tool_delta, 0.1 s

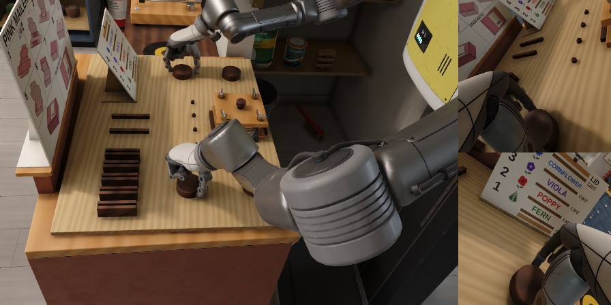R -74 698 1085, 0 100 0, -100 0 7, 46, tips 11 2 134, 17 80 135, 7 49 68, -11 47 60. L -15 704 626, 0 100 0, 78 0 -63, 37, tips 12 -11 134, 18 -80 135, 7 -49 67, -11 -46 60. Base. Camera 735, 8 69 72, 99 -11 0

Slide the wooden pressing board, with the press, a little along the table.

R500499489500500500507t499498500i499512500m500499506r500498506 L500501504500500499485t501471496i502524494m500500500r500500500 B500500500
